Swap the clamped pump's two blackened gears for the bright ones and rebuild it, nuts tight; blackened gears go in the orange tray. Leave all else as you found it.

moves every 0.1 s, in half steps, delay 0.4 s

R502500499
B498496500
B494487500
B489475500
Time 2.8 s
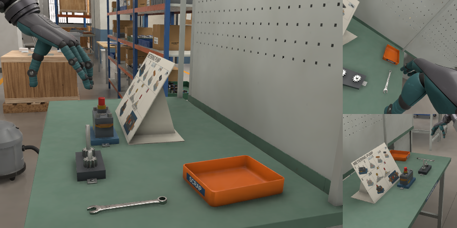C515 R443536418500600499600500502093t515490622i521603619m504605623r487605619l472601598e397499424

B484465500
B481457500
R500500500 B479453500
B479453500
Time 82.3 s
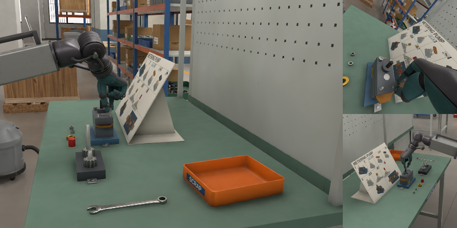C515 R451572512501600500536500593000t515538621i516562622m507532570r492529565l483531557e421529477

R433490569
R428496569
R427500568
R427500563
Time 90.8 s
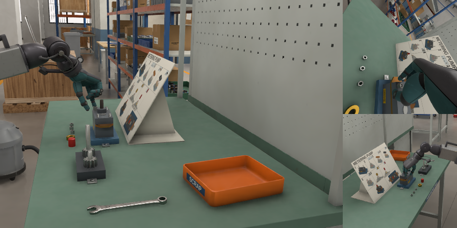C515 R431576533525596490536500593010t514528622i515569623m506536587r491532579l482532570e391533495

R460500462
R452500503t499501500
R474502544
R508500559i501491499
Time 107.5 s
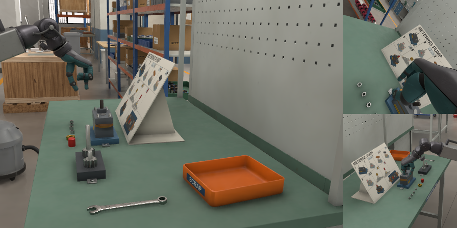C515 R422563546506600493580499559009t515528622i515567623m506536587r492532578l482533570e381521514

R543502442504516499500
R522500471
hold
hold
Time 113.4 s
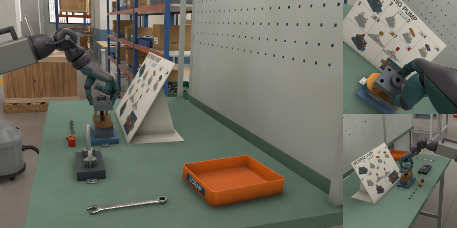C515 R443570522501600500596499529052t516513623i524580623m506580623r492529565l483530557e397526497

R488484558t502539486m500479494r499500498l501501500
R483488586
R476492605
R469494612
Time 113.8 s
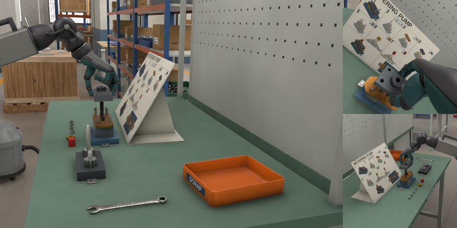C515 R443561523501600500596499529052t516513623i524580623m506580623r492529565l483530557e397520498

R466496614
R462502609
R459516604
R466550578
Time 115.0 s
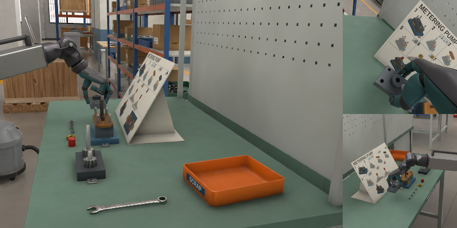C515 R429583570500600500596500529052t515513623i524580623m507580623r492529564l483531556e387538540

hold
R501498497
hold
R501502497t502531492i498483498m499483496
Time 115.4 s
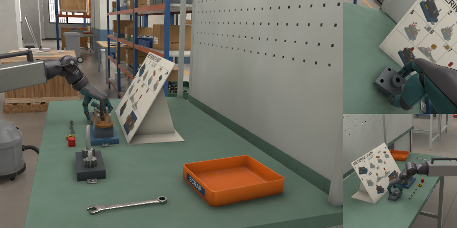C515 R429597570500600500596500529052t516513623i524580623m507580623r492529564l483531556e387549539

Rt500511499i499494500m500494499r500500499l500500501
R501500497t500499500i500501500m500501500r500500499l500500499
Rr499500500l501500500
Rm500501500r499500500l501500500
Rt500499500i500501500r500500501
Rt500498500i500502500m500502500r501500500
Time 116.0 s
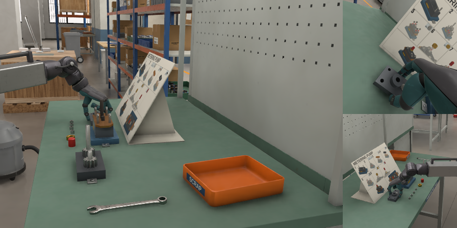C515 R429597570500600500596500529053t516513623i524581623m507581623r492529564l483531557e387550539

Rt500493500i500506500m500506500r500500503l500500502
Rt500493499i500509499m500510499r500501505l500500508
Rm499508500r499501505l499500507
R502496499i500503500m499504500l499501510
R502478499t499499500m499500500r500501503l500501505
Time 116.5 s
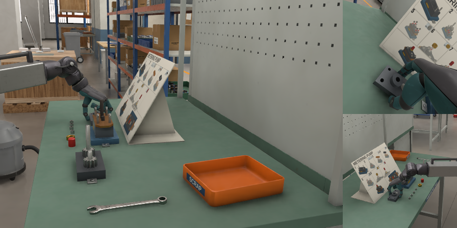C515 R429597570500600500596500529058t516510623i524583623m507583623r492529565l483531556e387550539

R502456499t499500500m500499500r500501503l500502504
R502436499r500501503l501501502
R503422498r500501503l500501502
R502406496r500501503l500501502
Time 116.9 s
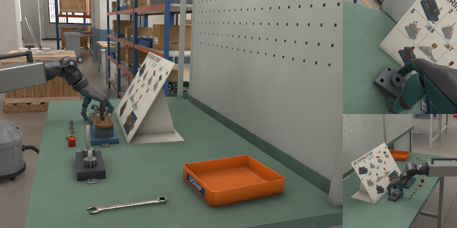C515 R429597570500600500596500529074t516504622i524592622m506592623r492530571l482531563e387550539

R505396489
R516406466r500500502l501500503
R528424438
R537456415l500500501
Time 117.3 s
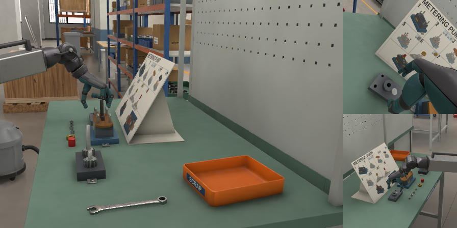C515 R429585570500600500596500529073t515504622i524591622m506591623r492531575l482532567e387539539

R538482402l500500501
R538496395
R536500395
R529502396
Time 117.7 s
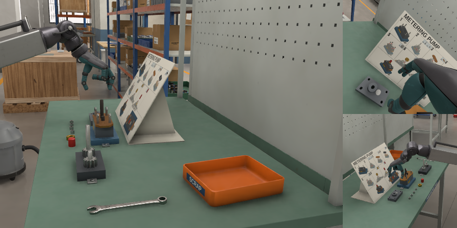C515 R432565563500600500596500529073t515504622i524591622m506591623r492531578l482532570e389522534

R525506397499500498500
R519526410
R516548430
R509560460498500501500
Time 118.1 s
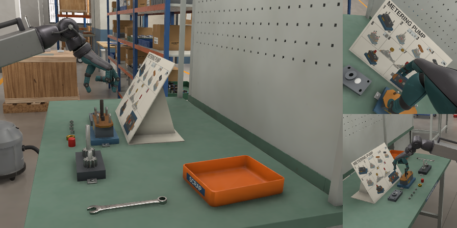C515 R440563539500600501596500529073t515504622i524591622m506591623r492531578l482532571e395521515

R504560485
R501558497
R500556500
R502542499
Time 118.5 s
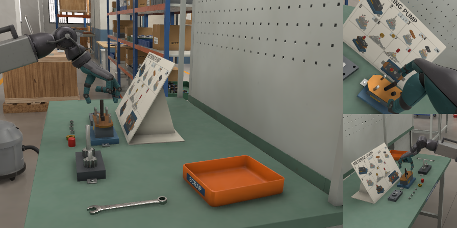C515 R443570523501600500596499529073t515504622i524591622m506591623r492531578l482532571e397526499

R501526497
R501512497
hold
hold
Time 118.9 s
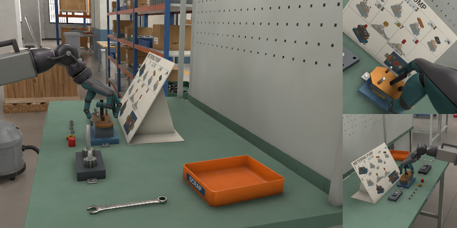C515 R443582522500600500596500529073t515504622i524591622m506591623r492531578l482532571e397537497

hold
Rt500503500i500496500m500496500
Rt500504500i500495500m500495500
Rt500504500i500495500m500495500
Rt500503500i500494500m500495500
Rt500503500i500492500m500495500
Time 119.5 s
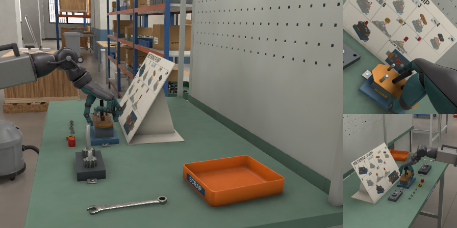C515 R443585522501600500596500529073t515504622i524591622m506591623r492531578l482532571e397540497

Rt500503500i500492500m500495500
Rt500503500i500497500m500495500
Rt500503500i500499500m500495500
Rt500500501i499497500m500499500
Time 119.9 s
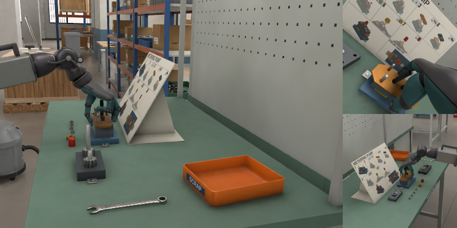C515 R443585522501600500596500529062t515508622i524584623m506585623r492531578l482532571e397540497

Rt501511499i499491500m500494499r500499497l501500498
Rt501523496i499485499m500488497r500499496l501499496
Rt502531492i499482498m500484496l502499496
Rt502529493r500499496l502499496
Rt502530492i498480498m499483496r500499496l502499496
Rr500499496l501499496
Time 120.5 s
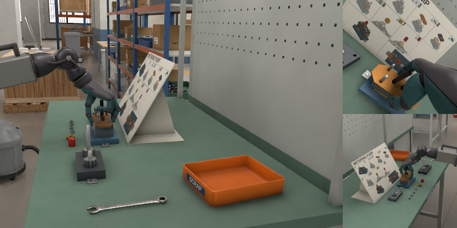C515 R443585522501600500596500529056t515510622i524581623m506582623r492531578l482532571e397540497

Rr500499496l501499496
Rr500499496l501499496
Ri498480497r500499496
R501496497r500499496l500500498
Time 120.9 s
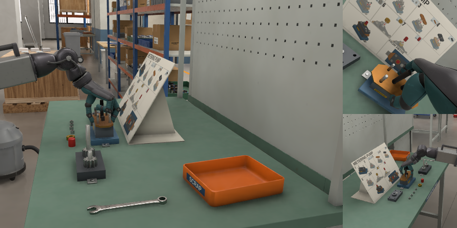C515 R443585522501600500596499529052t515513622i524580623m507580623r492530574l484531565e397540497

R501492497r500499496
R501490497
R502482499r500500497l500501499
R502470499
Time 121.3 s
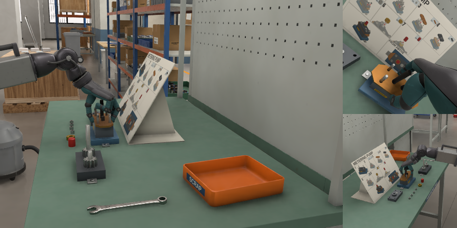C515 R443585522501600500596499529052t515513622i524580623m506580623r492529570l484530560e397540497

R501460497
R501454497r499501498l500501500
R502452499
R502450499
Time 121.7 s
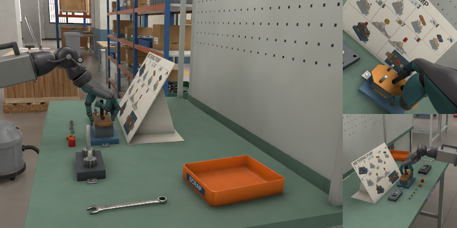C515 R443583522500600500596500529052t515513622i524580623m506580623r492528567l483530558e397538497

R501452497r500500498
R501454497
R502460499
R502470499
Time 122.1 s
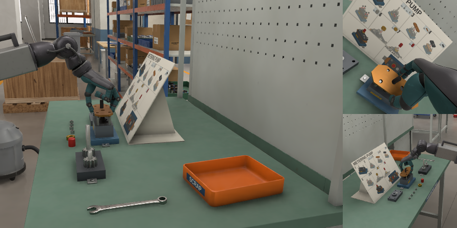C515 R443574522501600500596500529052t515513623i524580623m506580623r492529565l483531557e397531497

R499480510
R496486534
R491490562
R485494582
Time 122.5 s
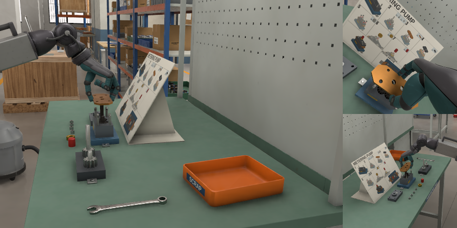C515 R443565522501600500596500529052t515513623i524580623m506580623r492529565l483531557e397523497

R480496593
R476496598
R472496598
R468498600
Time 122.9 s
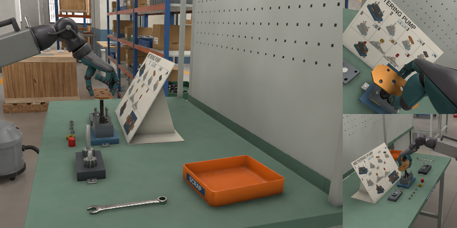C515 R443563527500600500596500529052t515513623i524580623m506580623r492529565l483531557e397521504

R466504597
R463514592
R467536577
R478564550
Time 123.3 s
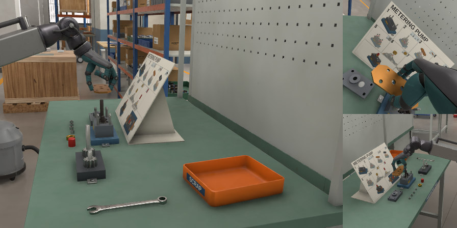C515 R437562550500600499596500529052t515513623i524580623m506580623r492529565l483531557e394520522

R488574525
R496566508
R499542498
R502516496
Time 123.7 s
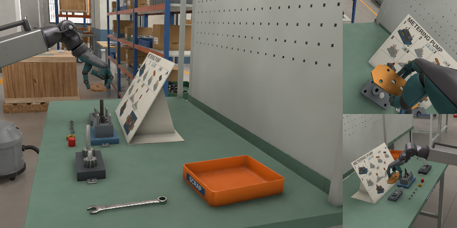C515 R430567570501600499596500529052t515513623i524580623m506580623r492529565l483531557e388523540

hold
hold
hold
hold
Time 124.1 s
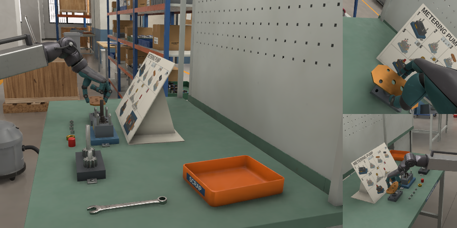C515 R428580574501600500596500529052t515513623i524580623m506580623r492529565l483531557e386535543

R502512499
R502528499
R502532499
R501530497
R501526497
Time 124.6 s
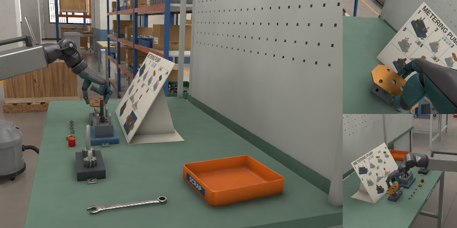C515 R428581574501600500596500529052t515513623i524580623m506580623r492529565l483531557e386536543

R501518497
R502508499
Rt501531491
hold
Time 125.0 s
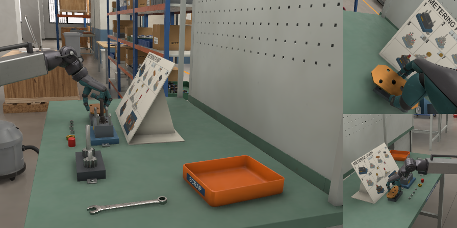C515 R428589574500600500596500529052t515513623i524580623m506580623r492529565l483531557e386542543

hold
R501500497t501516497i499490499m500492498r500500499
Rt501500500i500501500m500499500r500500501
Rt501499500m500501500r499500500
